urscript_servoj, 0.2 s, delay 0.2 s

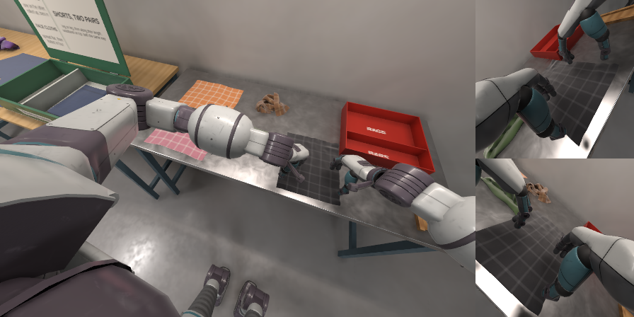R joints 66 65 -74 124 32 -53 52, 586 -214 65, 3 1 -100, 94 33 3, 87, tips 22 3 153, 30 110 154, 6 111 154. L joints 79 38 -91 123 25 -69 69, 553 -30 65, 2 -2 -100, -90 43 -3, 77, tips 21 -9 153, 30 -107 155, 5 -106 155. Torso joints 513. Base. Head 24 57. Camera 155 28 670, 49 22 -84, 41 -91 0
servoj([1.1513, 1.1264, -1.2966, 2.1599, 0.5653, -0.9286, 0.9034]) # right
rq_move(69) # right
set_thumb([0.022, 0.003, 0.153]) # right
set_index([0.030, 0.110, 0.154]) # right
set_middle([0.006, 0.111, 0.154]) # right
servoj([1.3834, 0.6671, -1.5960, 2.1484, 0.4338, -1.2026, 1.1957]) # left
rq_move(91) # left
set_thumb([0.021, -0.009, 0.153]) # left
set_index([0.030, -0.107, 0.155]) # left
set_middle([0.005, -0.106, 0.155]) # left
set_torso([0.513])
set_base([0.000, 0.000, 0.0000])
set_head([0.4212, 1.0014])

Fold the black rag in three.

servoj([1.2452, 1.0654, -1.2968, 2.1032, 0.6511, -0.9934, 0.8841]) # right
rq_move(130) # right
set_thumb([0.022, 0.020, 0.153]) # right
set_index([0.030, 0.098, 0.154]) # right
set_middle([0.006, 0.099, 0.154]) # right
servoj([1.4176, 0.6140, -1.5311, 2.0813, 0.4911, -1.3182, 1.2632]) # left
rq_move(138) # left
set_thumb([0.022, -0.028, 0.152]) # left
set_index([0.030, -0.093, 0.154]) # left
set_middle([0.005, -0.095, 0.154]) # left
set_head([0.4196, 1.0009])
